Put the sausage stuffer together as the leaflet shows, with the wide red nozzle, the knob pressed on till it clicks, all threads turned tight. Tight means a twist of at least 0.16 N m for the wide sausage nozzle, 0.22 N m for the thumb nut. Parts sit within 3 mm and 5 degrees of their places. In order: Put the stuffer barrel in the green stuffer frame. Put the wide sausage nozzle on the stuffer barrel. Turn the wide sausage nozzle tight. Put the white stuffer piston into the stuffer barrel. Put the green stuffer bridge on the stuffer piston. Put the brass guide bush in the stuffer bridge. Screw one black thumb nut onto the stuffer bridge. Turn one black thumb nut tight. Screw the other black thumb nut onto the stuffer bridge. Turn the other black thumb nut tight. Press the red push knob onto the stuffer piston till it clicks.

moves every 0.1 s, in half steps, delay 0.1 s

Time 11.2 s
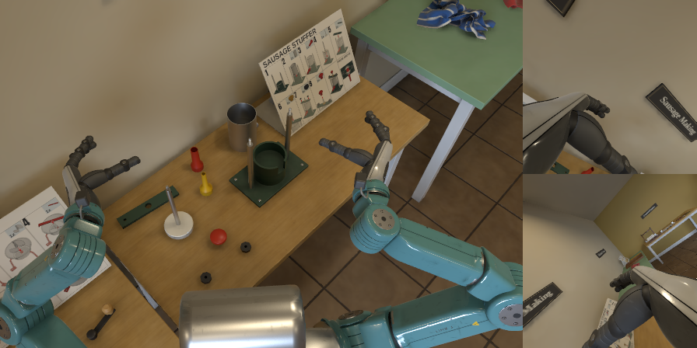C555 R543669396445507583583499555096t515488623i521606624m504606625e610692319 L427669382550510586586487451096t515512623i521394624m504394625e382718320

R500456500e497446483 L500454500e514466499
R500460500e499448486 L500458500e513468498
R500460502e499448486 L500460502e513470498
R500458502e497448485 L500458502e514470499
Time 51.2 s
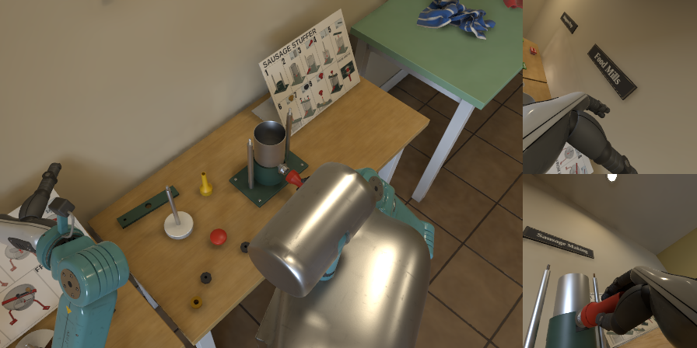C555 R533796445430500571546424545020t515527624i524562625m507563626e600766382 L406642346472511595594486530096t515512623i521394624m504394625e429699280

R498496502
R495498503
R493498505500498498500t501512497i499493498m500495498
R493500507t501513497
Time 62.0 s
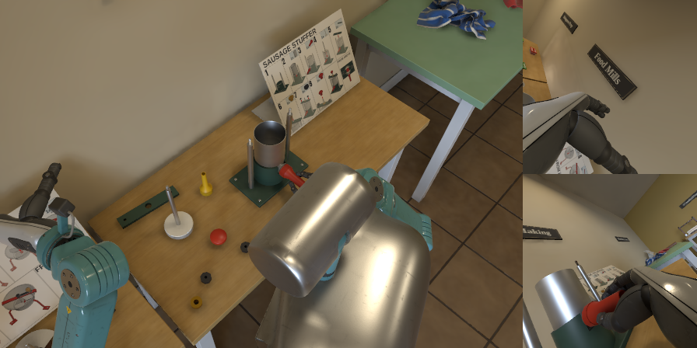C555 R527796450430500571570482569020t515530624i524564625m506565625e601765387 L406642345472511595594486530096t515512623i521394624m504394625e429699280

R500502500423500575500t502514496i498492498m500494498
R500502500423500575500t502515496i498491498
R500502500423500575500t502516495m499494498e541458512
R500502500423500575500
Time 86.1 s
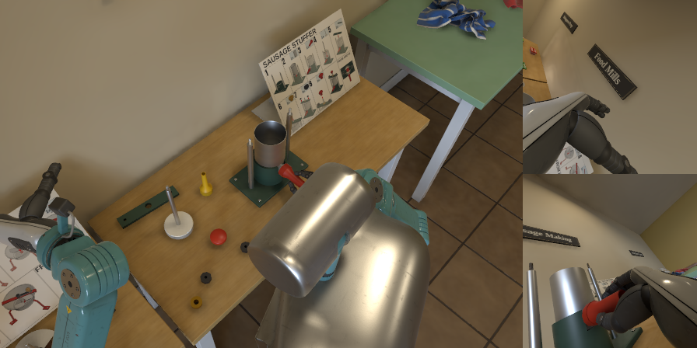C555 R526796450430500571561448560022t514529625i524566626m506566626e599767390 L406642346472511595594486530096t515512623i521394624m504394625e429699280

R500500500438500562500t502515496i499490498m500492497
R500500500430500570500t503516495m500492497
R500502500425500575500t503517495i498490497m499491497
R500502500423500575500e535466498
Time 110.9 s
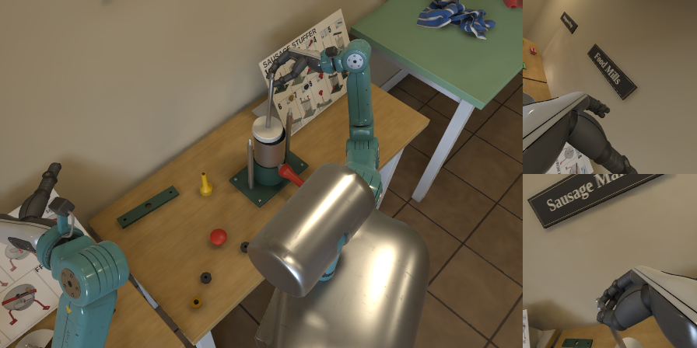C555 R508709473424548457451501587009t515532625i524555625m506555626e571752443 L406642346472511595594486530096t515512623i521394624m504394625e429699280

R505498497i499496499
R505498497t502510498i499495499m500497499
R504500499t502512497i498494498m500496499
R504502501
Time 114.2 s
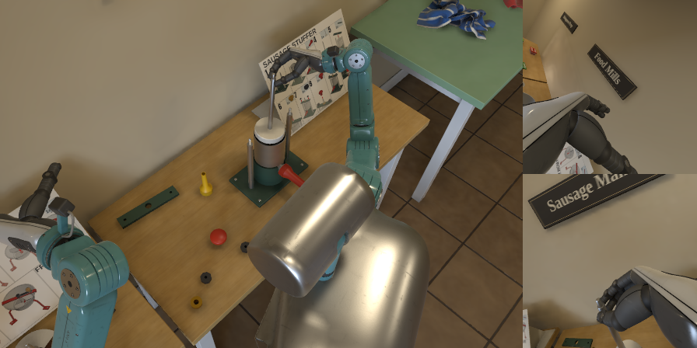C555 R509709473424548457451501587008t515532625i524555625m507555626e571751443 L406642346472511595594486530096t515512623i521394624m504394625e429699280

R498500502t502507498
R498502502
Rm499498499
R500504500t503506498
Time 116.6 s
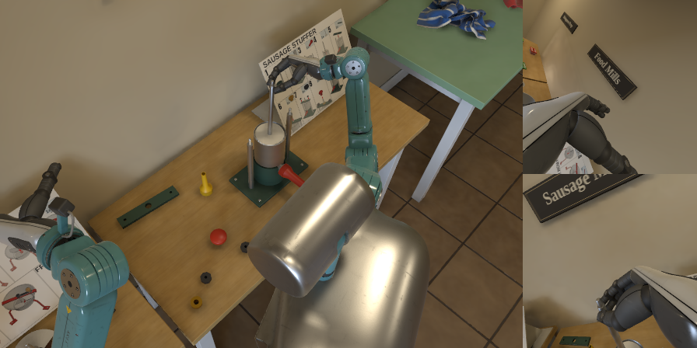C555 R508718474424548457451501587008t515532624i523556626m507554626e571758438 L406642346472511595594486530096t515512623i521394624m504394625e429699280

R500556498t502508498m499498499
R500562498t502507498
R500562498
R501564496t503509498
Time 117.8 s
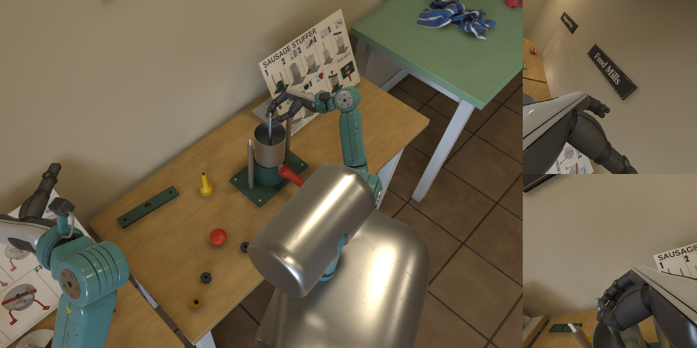C555 R508747473423547457451500587008t516532625i523556625m506554626e570773420 L406642345472511595594486530096t515512623i521394624m504394625e429699280

R500504500
Rt501509498
Rt500504499i500497499m500499499
Rt499500500i500499500m500500501
R502500500t500499500i500501500m500501500
Rt500498500i499502500m500502500
R507494503t500498500i499502500m500502500
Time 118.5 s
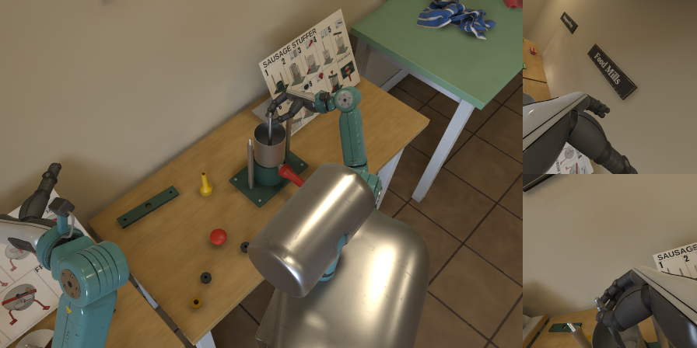C555 R508747473424548457451501587011t516531625i524558626m506556626e570773420 L406642346472511595594486530096t515512623i521394624m504394625e429699280

R517482509t500497500i500503500m500503500
R527470517t500492500i500509500m500512500
R537460521t500488500i501514500m500516499
R540458524t499485500i500517500m500519499
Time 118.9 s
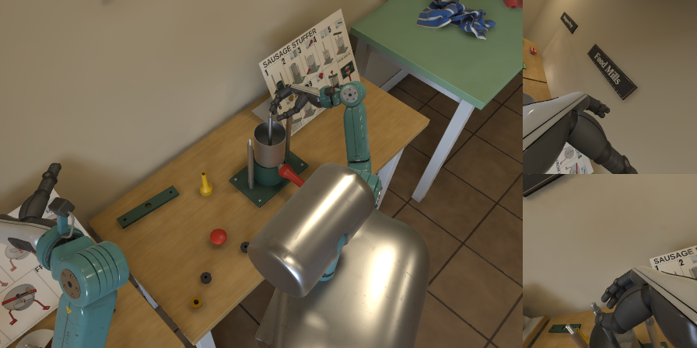C555 R513742476423548457451501587029t516523625i523567626m506567626e572769424 L406642346472511595594486530096t515512623i521394624m504394625e429699280

R537458521t499484500i500517500m500518500
R521464516500500498500t500490500m500512500
R500472508501500494500t500496500
R474482499502500490500
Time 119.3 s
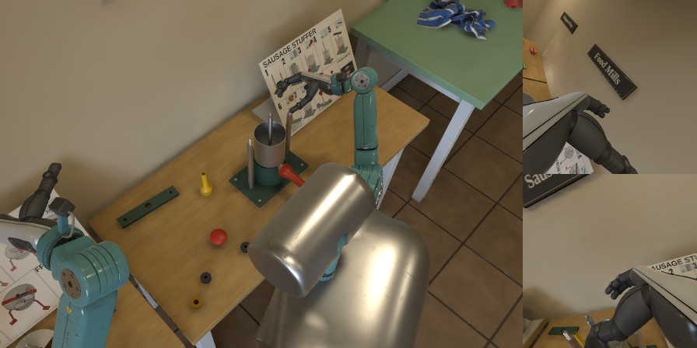C555 R518734479424549457451501587060t515509625i523583626m506584626e575764430 L406642346472511595594486530096t515512623i521394624m504394625e429699280

R454494487500500488500
R433506477500500488500
R416516468500500488500
R407522462501502486500e475506503
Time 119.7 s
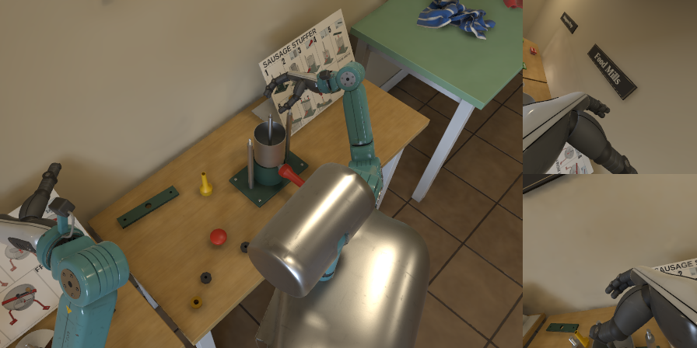C555 R505735475429556457451506587060t515509625i523584626m506585626e573762433 L406642346472511595594486530096t515512623i521394624m504394625e429699280

R404526458500502488500
R405530456500502490500
R407536454500502490500
R409538452502502490500
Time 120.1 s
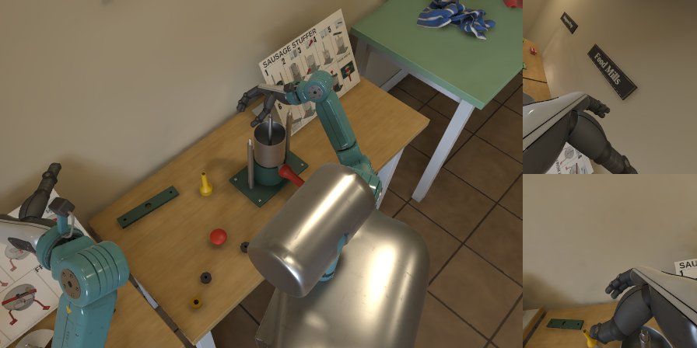C555 R485742467434562457453510588060t515509625i523584626m506585626e567763434 L406642346472511595594486530096t515512623i521394624m504394625e429699280

R412542451501500492500
R413546451501500494500
R416548450501502496500
R418552450501502496500
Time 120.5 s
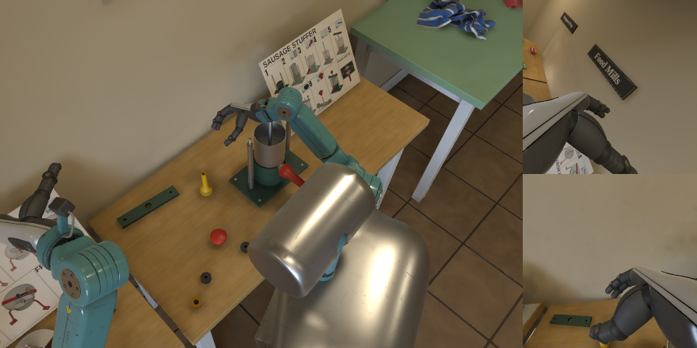C555 R467751456437566458454512588060t515509625i523584626m506585626e560766433 L406642346472511595594486530096t515512623i521394624m504394625e429699280

R420556450500500498500
R423560453500498498500
R425564455502498498500
R428570458502498500500
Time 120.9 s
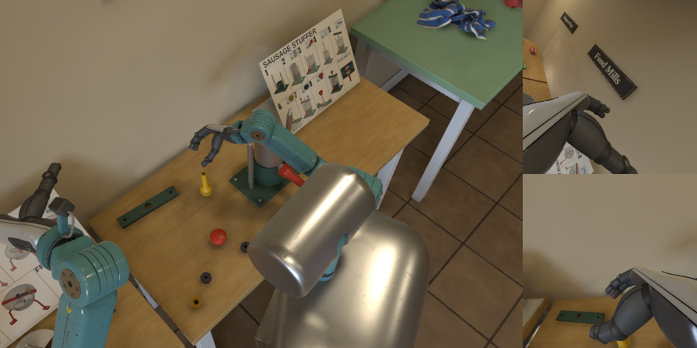C555 R451764447439567458453512588060t515509625i523584626m506585626e550770428 L406642346472511595594486530096t515512623i521394624m504394625e429699280

R430576462504496503500
R434580471505494505500
R436586482507492505500
R440590497507490505500
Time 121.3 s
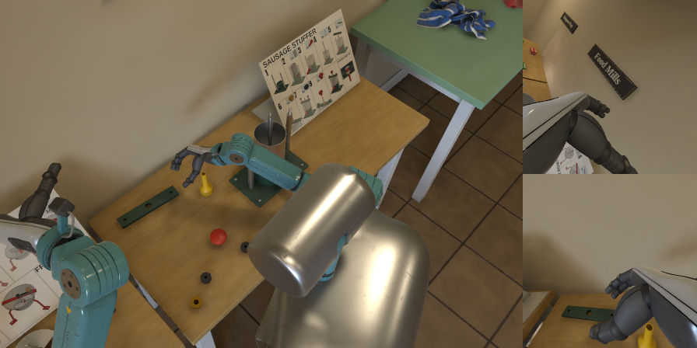C555 R437780440439567458449508586060t515509625i523584626m506585626e544774420 L406642346472511595594486530096t515512623i521394624m504394625e429699280

R441590511507486505500
R445584522509486504500
R448574527510488502500
R456558520506492501500
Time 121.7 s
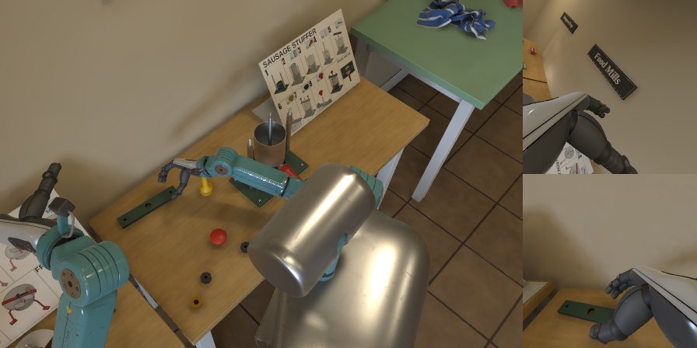C555 R425797443442569456441502580060t515509625i523584626m506585626e536773421 L406642346472511595594486530096t515512623i521394624m504394625e429699280

R465542512504496501500
R479526504502498498500
hold
hold
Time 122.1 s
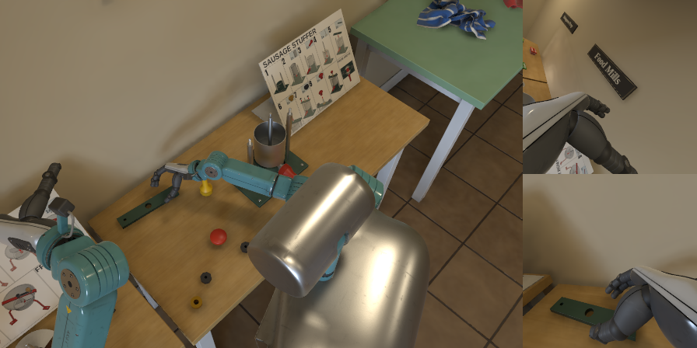C555 R420803444444570455438501579060t515509625i523584626m506585626e530771421 L406642346472511595594486530096t515512623i521394624m504394625e429699280

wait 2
Ri500501500
Rt500498500i499504500m500495498
Rt500491500i497511500m499481489
Rt500484499i494517499m499463470
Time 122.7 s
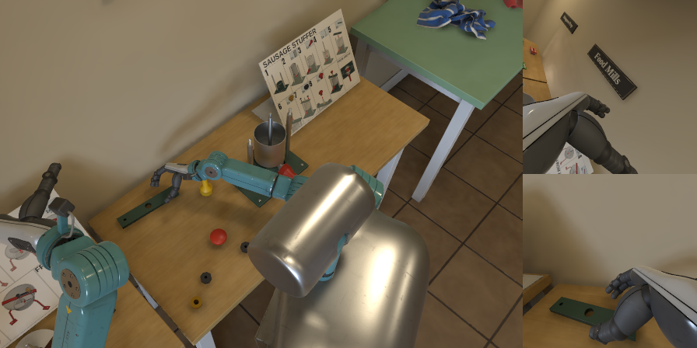C555 R420803445444570456439501579061t515506625i522589626m506577622e530771421 L406642346472511595594486530096t515512623i521394624m504394625e429699280

Rt500482498i494516498m500467456
Rt500487498i495510498m501482463
Rm501495480
Rm500499493
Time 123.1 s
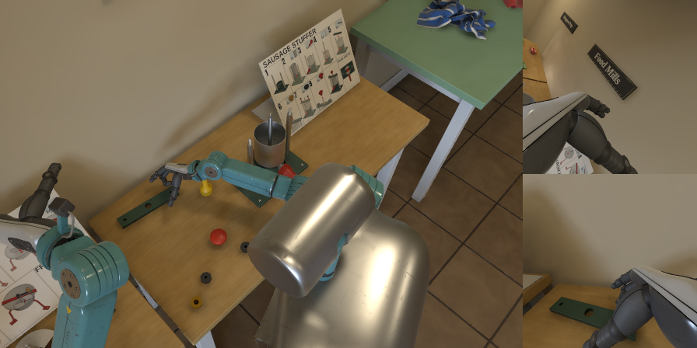C555 R420803445444570456439501579072t515488623i516606624m506544576e530771421 L406642346472511595594486530096t515512623i521394624m504394625e429699280

hold
R498502500t500508502i500498501m500500499
R487514495t501513502i500492502
R473526491t501515501i500489501
R466532487t500511500i500488501
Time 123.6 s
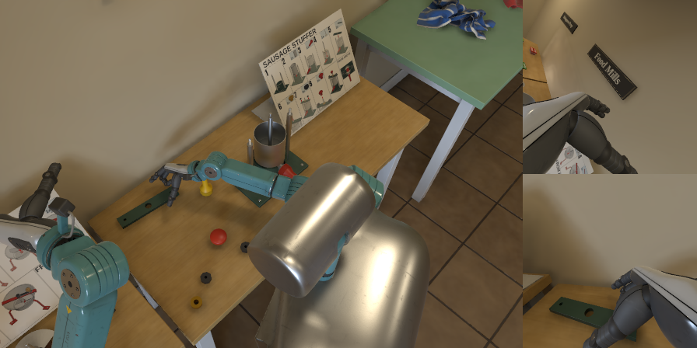C555 R418805444444570455439501579059t515497625i515600625m506544574e527770420 L406642346472511595594486530096t515512623i521394624m504394625e429699280

R466534487t500509500i500489500
R470532486t500511500i500488500
R474528485t500513500i500489500
R478524486i500489500
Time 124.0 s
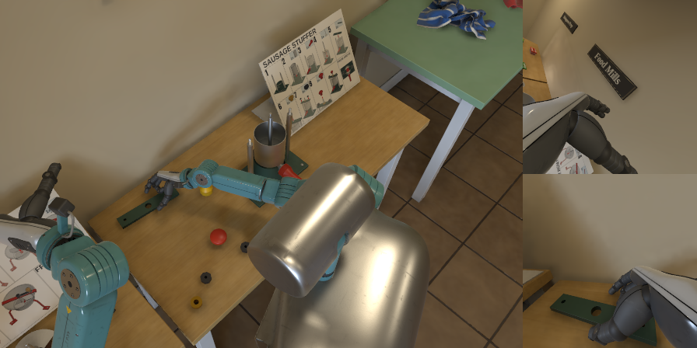C555 R411812441444570455439501579038t516511625i515584626m506544574e520768417 L406642346472511595594486530096t515512623i521394624m504394625e429699280

R482520486t500509500i500488500
R490514490t500508500i500488500
Rt500508500i500494500
Rt500502499i500495499
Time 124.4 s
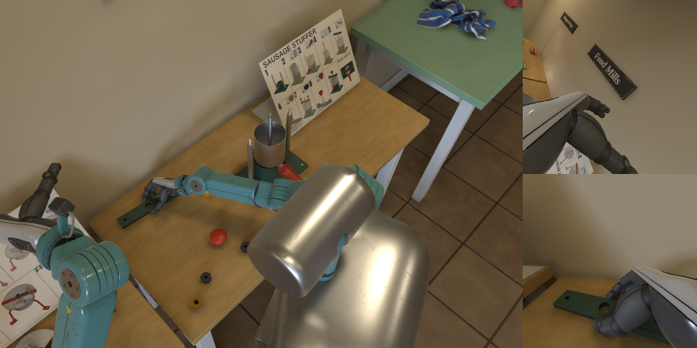C555 R408815439443569456439501579022t515520625i515572626m506543574e517767416 L406642346472511595594486530096t515512623i521394624m504394625e429699280

Rt501512497i502486496m500500498
Rt502521494i503476493m500500497
Rt502525493i503475492m500500497
Rt502527492i503474491m500500497
Rt502523494i503477493m500500497
Rt501515497i502484497m500500497
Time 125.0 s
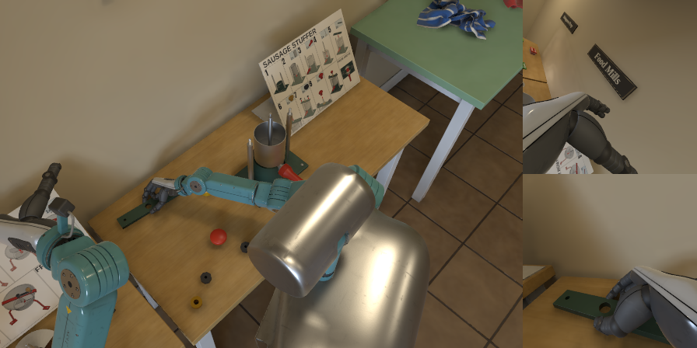C555 R408816439444570456439501579021t516521624i516571625m506544569e517767416 L406642346472511595594486530096t515512623i521394624m504394625e429699280

Rt500511498i501488498m500500497
Rm500500497
Ri501487497m500500497
Rm500500497
hold
Rm500501498
hold
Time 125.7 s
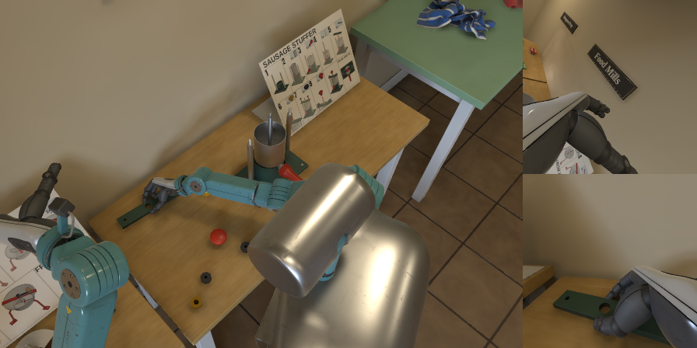C555 R408815439443570456439501579022t515521625i515571626m506544563e517767416 L406642345472511595594486530096t515512623i521394624m504394625e429699280

hold
R502482502
R502462502
R500440500t502514497i502486497
R506428499t502516497i502484496
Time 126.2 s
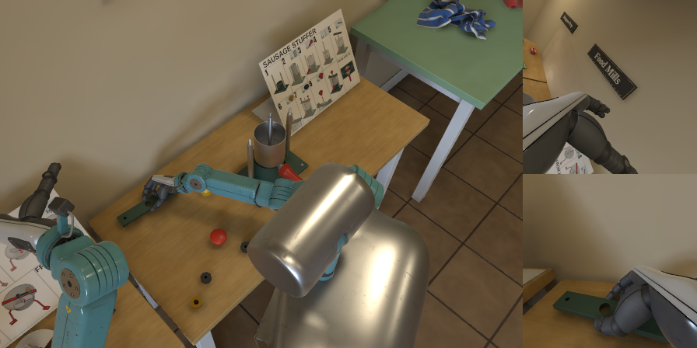C555 R409809439444570456439501579022t514521624i515571626m506545563e519768416 L406642346472511595594486530096t515512623i521394624m504394625e429699280

R525418499502500500500t503519496i503481495
R545414500504502499500t503521495i503479494
R561412501t503523494i503477493
R567414502503502496500t503526493i503475492
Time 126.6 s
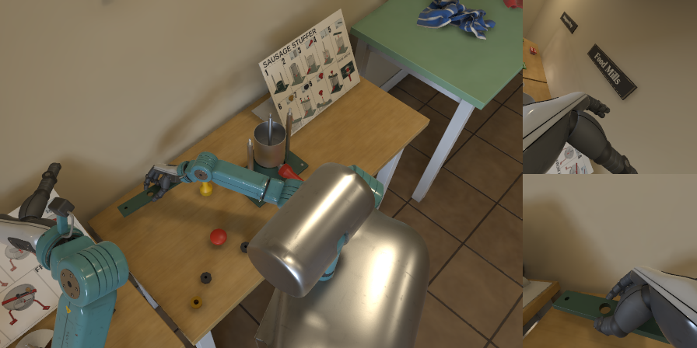C555 R417792439444571458440499580021t515521624i515570626m506545563e527771418 L406642346472511595595486530096t515512623i521394624m504394625e429699280

R572418507503500496500
R575420514503500496500t503525493
R576422518503498496500t503524493
R577424525
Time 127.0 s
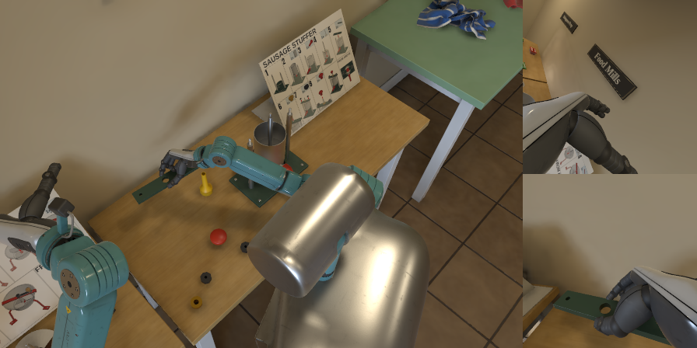C555 R432776442445574460441499580021t515522624i514570625m506545563e538771424 L406642346472511595595486530096t515512623i521394624m504394625e429699280

R577428533500496498500
R576430541500494498500
R575434547498492500500
R576436549496492501500
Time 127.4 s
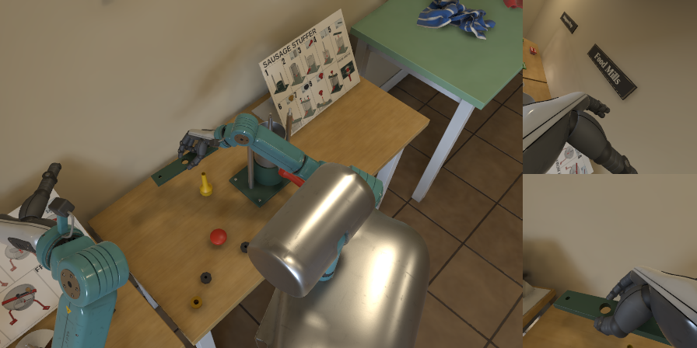C555 R448762449447574459438499579021t515522624i514570625m506545563e548766433 L406642346472511595594486530096t515512623i521394624m504394625e429699280

R576438551496490501500t502523494i504476493
R578438551498490502500
R580440550498492502500
R581440546496494501500
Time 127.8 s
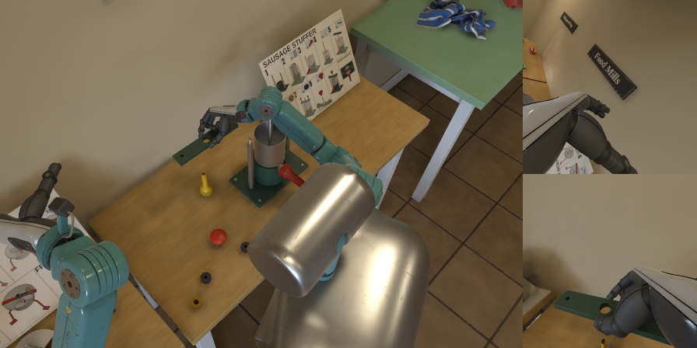C555 R464749459449573454434500575021t515522624i514570625m506545563e559759440 L406642346472511595594486530096t515512623i521394624m504394625e429699280

R584442542495494503500
R586442539497494504500t503522494i504477493
R589444535498496502500
R590446531498496502500
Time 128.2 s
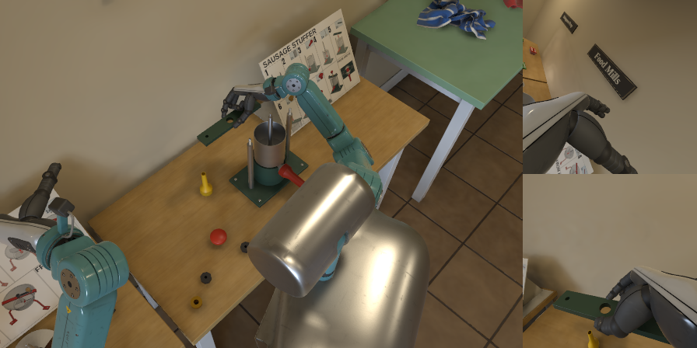C555 R482737467449571451431500573021t515522624i515570626m506545563e566754442 L406642346472511595594486530096t515512623i521394624m504394625e429699280

R591450527
R589456523t502523494i503476493
R580466519
R565482514
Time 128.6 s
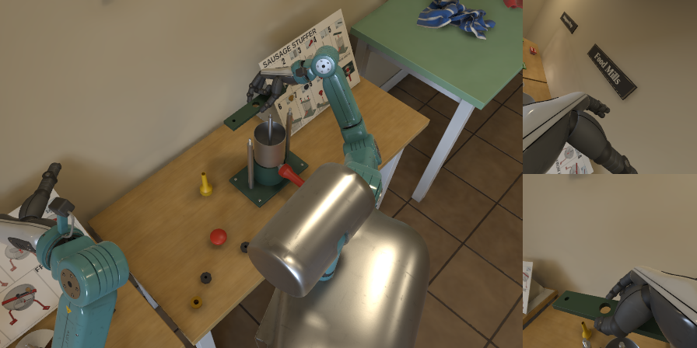C555 R500728471449570450430500572021t514522624i515570626m506545563e572751443 L406642346472511595594486530096t515512623i521394624m504394625e429699280

R545506508
R528528505e518516481
R514536503e524516478
R506534501e520514481
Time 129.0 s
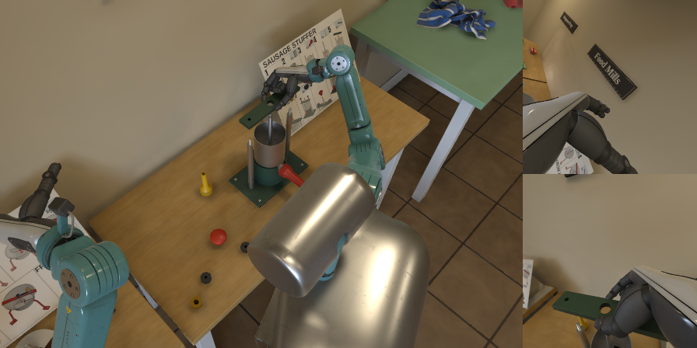C555 R507732473449570450430500572021t514522624i515570626m506545563e575753440 L406642346472511595594486530096t515512623i521394624m504394625e429699280

R502520500t504522494i503477493e510510490
R500508500
hold
hold
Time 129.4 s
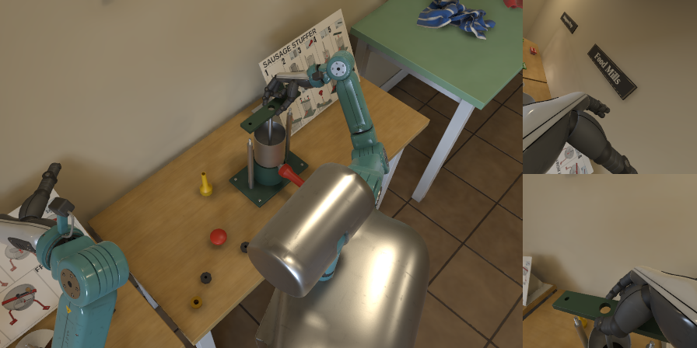C555 R507735473449570450430500572021t515522624i516570626m506545563e576755439 L406642346472511595594486530096t515512623i521394624m504394625e429699280

R500514500
R498530498500502500500
R498542498
R500544500
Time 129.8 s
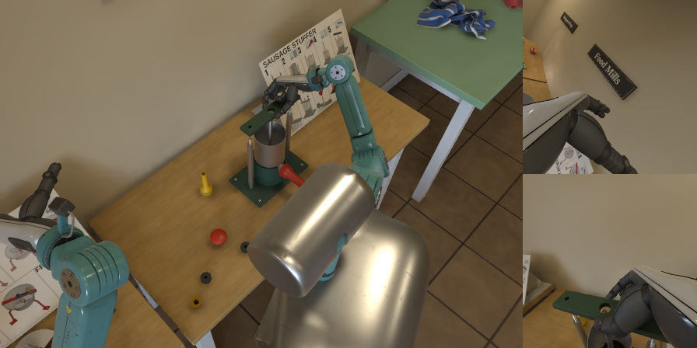C555 R507741472449570450431500572021t515522624i516570626m506545563e577758436 L406642346472511595594486530096t515512623i521394624m504394625e429699280

R500540502
R500532502
R500518500
hold
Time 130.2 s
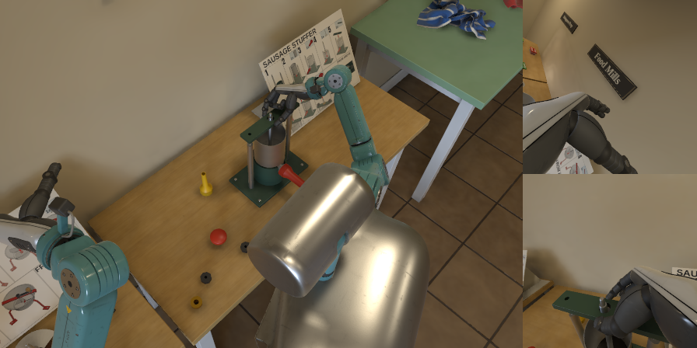C555 R507748473448570450431500572021t515522624i516570626m506545563e577761432 L406642346472511595594486530096t515512623i521394624m504394625e429699280

hold
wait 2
R500500498500502500500
R502502498
R502506500
